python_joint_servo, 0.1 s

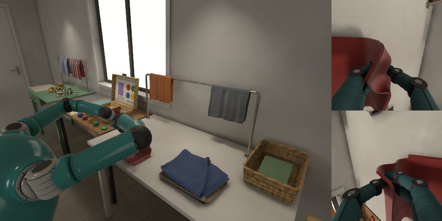R joints 129 61 -90 109 62 -72 -96, 633 -104 135, 66 0 -75, -75 0 -66, 0, tips 0 -4 141, 12 4 143, -12 6 144. L joints 120 53 -78 103 58 -80 -99, 646 75 123, 65 2 -76, 76 -1 65, 0, tips 0 5 145, 12 -4 147, -12 -4 147. Torso joints 359. Base. Camera -14 -843 695, 70 61 -36, 66 -75 0
right.servo_j([2.248, 1.060, -1.569, 1.899, 1.089, -1.255, -1.669])
right.gripper.move(0.000)
right.move_thumb(0.000, -0.004, 0.141)
right.move_index(0.012, 0.004, 0.143)
right.move_middle(-0.012, 0.006, 0.144)
left.servo_j([2.089, 0.932, -1.369, 1.793, 1.010, -1.392, -1.736])
left.gripper.move(0.000)
left.move_thumb(0.000, 0.005, 0.145)
left.move_index(0.012, -0.004, 0.147)
left.move_middle(-0.012, -0.004, 0.147)
torso.move(0.359)
base.move(0.000, 0.000, 0.000)

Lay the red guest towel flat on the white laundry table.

right.servo_j([2.230, 1.078, -1.572, 1.972, 1.046, -1.266, -1.605])
right.move_thumb(0.000, 0.017, 0.127)
right.move_index(0.012, -0.013, 0.135)
right.move_middle(-0.012, -0.012, 0.134)
left.servo_j([2.073, 0.943, -1.375, 1.860, 0.978, -1.409, -1.683])
left.move_thumb(0.000, -0.027, 0.123)
left.move_index(0.012, 0.021, 0.132)
left.move_middle(-0.012, 0.023, 0.131)
